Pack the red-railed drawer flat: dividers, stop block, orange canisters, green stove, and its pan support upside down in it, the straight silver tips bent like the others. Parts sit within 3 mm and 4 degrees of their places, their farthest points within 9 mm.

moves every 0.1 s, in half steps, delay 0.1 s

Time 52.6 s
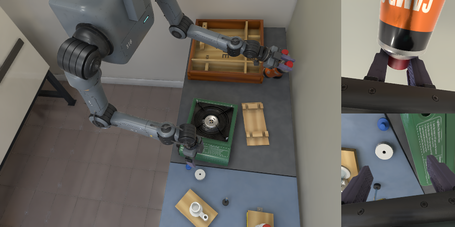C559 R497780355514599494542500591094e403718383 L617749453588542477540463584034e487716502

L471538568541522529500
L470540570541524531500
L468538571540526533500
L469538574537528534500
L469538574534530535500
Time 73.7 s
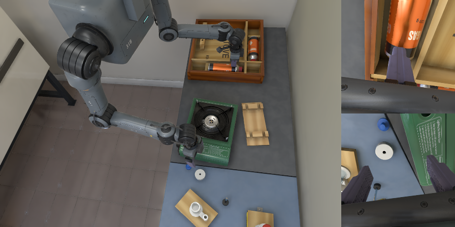C559 R497780355514599494542500591094e403718383 L557793497501600500517500599000e471718502

L497514501
L500512500
L503508499
L504508497
L504506495
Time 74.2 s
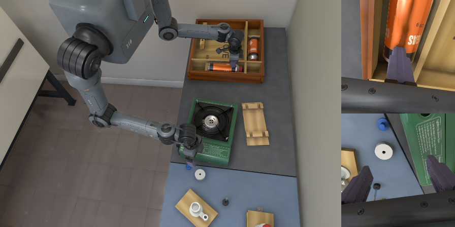C559 R497780356514599494542500591094e403717383 L557795498500600500517500599000e471718503

hold
L503502495
L503488495
L504474497
L503466499
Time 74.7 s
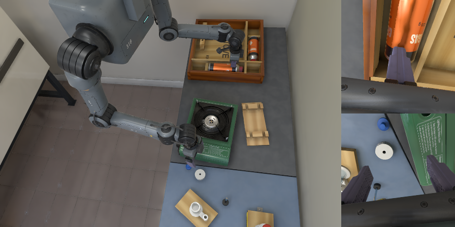C559 R497780355514599494542500591094e403718383 L558793497500600500517500599000e472718503

L500468500
L500480500
hold
hold
hold
L494506504500500500538
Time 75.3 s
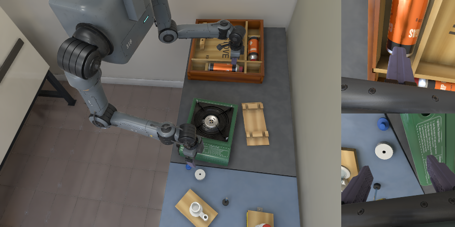C559 R497780355514599494542500591094e403718383 L558788497500600500517500599000e471718500

L488512507
L480520510
L479524512
L482526509
L490524506
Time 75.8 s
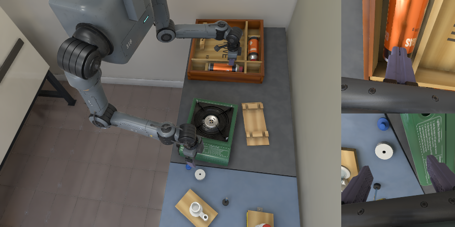C559 R497780355514599494542500591094e403718383 L554792499500600500517500599007e468718502

L496522503
L498518499
L497512496
L498508495
L498508490
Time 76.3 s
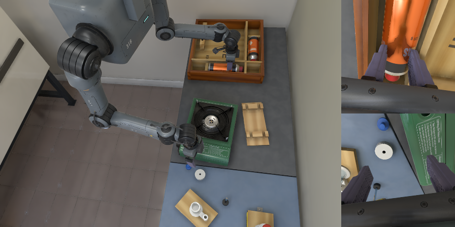C559 R497780356514599494542500591094e403717383 L553796500501600500517500599038e467718504

L498508486
L498506486
L499504488
L497502492
L498500495
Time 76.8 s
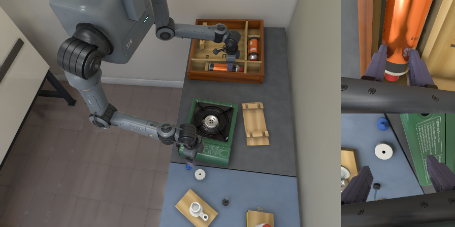C559 R497780356514599494542500591094e403718383 L553796498500600501517499599038e467718504

L499498497
L499496497
L500488500
L500478500
L500470500
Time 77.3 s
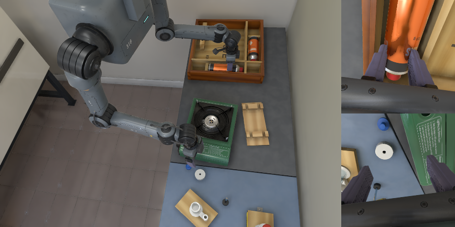C559 R497780355514599494542500591094e403718383 L553795498500600500517500599038e467718503

L500468500
L500480500
L500494500
hold
hold
R494502513502508501460 L487498485500506500480
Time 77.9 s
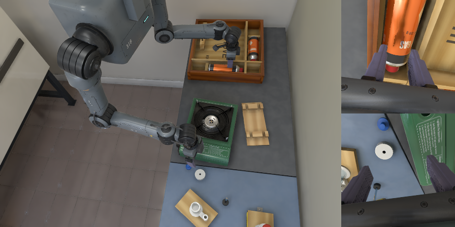C559 R497780355514599494542500591094e403718383 L553789498501600500517500599038e466718500

R485504531505520504460 L472496466500514500500
R473508551507534508460 L447494445499524502500
R466512570511544510460 L429492426500534500500
R461514579511548510460 L420490412500540500500
R462512577508548511460 L416490408500542500500
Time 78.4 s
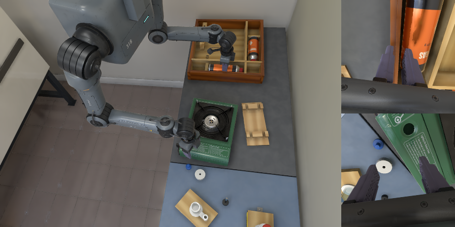C559 R492781366508600496562498578063e399717385 L542787486500600500534500594018e456718500

R472508558506538510460 L415488405500542500500
R482504536504524506460 L415490405499542502500
R492502521501512503472 L415490405499542502500
L417490406500540500500
L419490411500540500500
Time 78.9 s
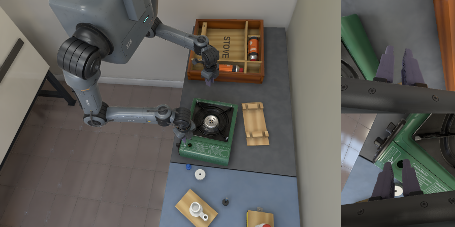C559 R485783380500600500583500556012e395716384 L518784460500600500569500573018e448715511

L427490418499536502500
L446492438499528502500
L465496458497518501500
L485498481500508500500
L496500494500502500500
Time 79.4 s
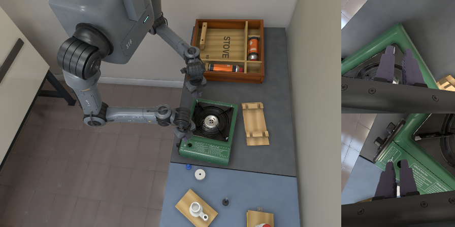C559 R485783380500600500583500556012e395716384 L501782441500600500587500550018e454715515

hold
L499500502
R500502500 L499502502
R500508500 L502508501
R500514500 L502516501
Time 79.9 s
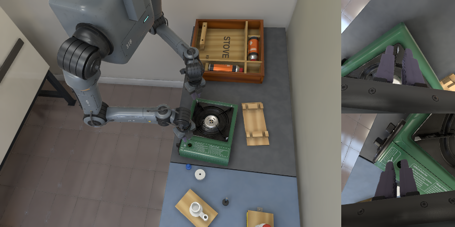C559 R485783380500600500583500556012e395716385 L500782440500600500587500549018e455715515

R500526500 L502526501
R500534500 L500534500
R500534500 L502536501
R498530499 L500532500
R497524501 L500524500
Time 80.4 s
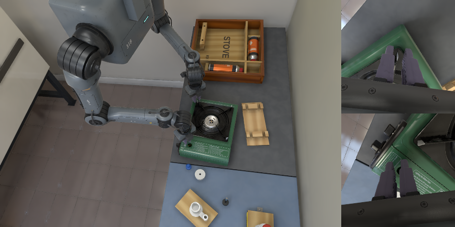C559 R485791380500600500583500556012e397716386 L501790440500600500587500549018e460716517

R497518501 L500514500
R500510500 L500506500
R498510499
hold
R498510499500500500500 L500500500500500500482
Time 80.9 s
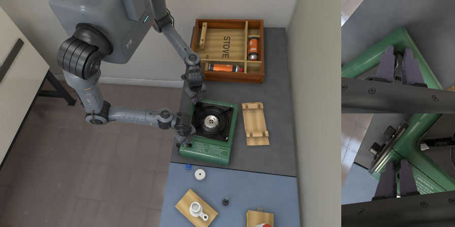C559 R484794380500600500583500556012e397716386 L501793440500600500587500549018e463715517

hold
hold
hold
hold
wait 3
L498500499500490500500
